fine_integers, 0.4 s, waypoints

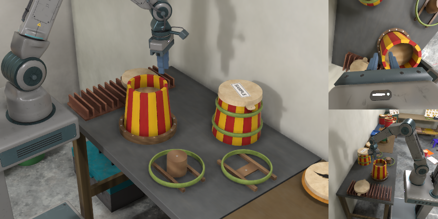R 518 -149 231, 3 -5 -100, -88 -48 -1, 30. Camera -478 -1368 1071, 53 65 -54, 78 -63 1
51818,-14913,23076,26779,-15966,836,3037

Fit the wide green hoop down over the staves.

45645,-28551,20998,29515,-10418,605,3037
